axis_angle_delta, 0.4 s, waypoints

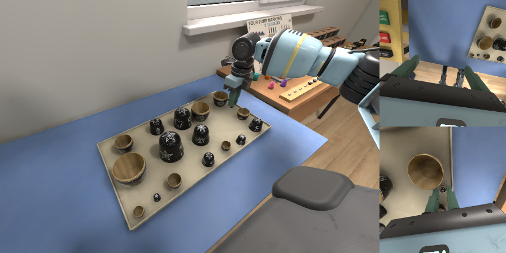R 576 -475 34, 0 0 -100, 18 -98 0, 19. L 445 221 325, 0 0 -100, 0 -100 0, 110. Base. Head -34 45. Camera 256 -45 396, 59 -39 -71, -56 -83 0

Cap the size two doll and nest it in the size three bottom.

right position: -1.0 2.7 4.2; gripper: 3.1
left position: 0.0 0.0 0.0
